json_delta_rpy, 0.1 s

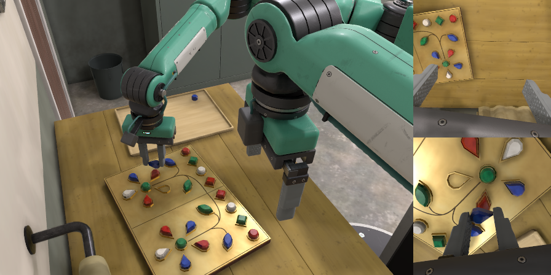R 681 -190 875, 0 0 -100, 95 -32 0, 29. L 536 128 1115, 0 0 -100, 0 100 0, 110. Camera 692 427 1465, -17 -74 -65, -97 22 0

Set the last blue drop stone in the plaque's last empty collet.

{"right": {"position": {"x": -3.4, "y": 13.7, "z": -4.9}, "rotation": {"roll": 0.4, "pitch": -0.2, "yaw": 0.3}, "grip": 0.25}}
